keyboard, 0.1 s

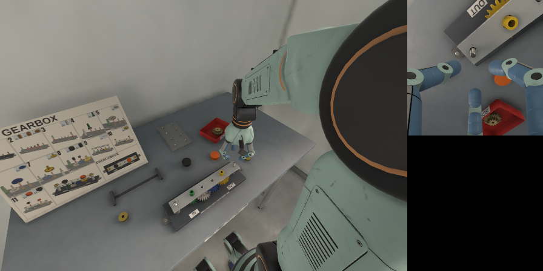R 115 455 373, -1 100 0, -83 -1 56, 40, tips 0 -28 146, 24 14 146, -24 14 146. Base. Camera 569, 0 69 72, 100 0 0

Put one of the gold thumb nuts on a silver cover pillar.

> d17 f8 w13 q3 x2 thumb 0 1 0 middle 1 -1 0
